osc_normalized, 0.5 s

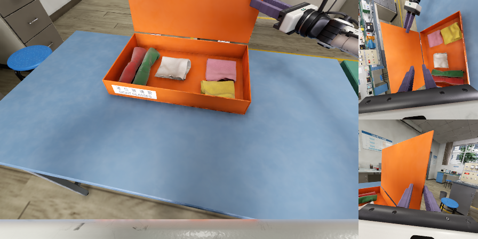R 806 -275 224, 82 57 0, 57 -82 -3, 35. L 633 31 382, 60 -33 -73, -73 15 -66, 27. Base. Head 0 55. Camera 142 -1 462, 57 0 -82, 0 -100 0

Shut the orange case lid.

[-0.064, 0.025, 0.026, -0.063, -0.043, 0.058, 0.50, 0.000, 0.000, 0.000, 0.000, 0.000, 0.000, 0.58, 0.000, 0.000, 0.000, 0.000, 0.000]
